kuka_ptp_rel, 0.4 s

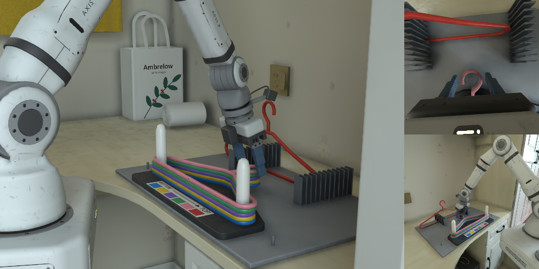R joints -37 34 112 -15 18 29, 512 318 66, 27 10 -96, 36 -93 0, 64. Torso joints 446. Base. Camera 225 -839 413, 14 96 -22, 99 -15 0

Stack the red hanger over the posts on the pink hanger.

PTP_REL {A1 -0.11, A2 -7.51, A3 -1.48, A4 4.54, A5 8.78, A6 -4.81}
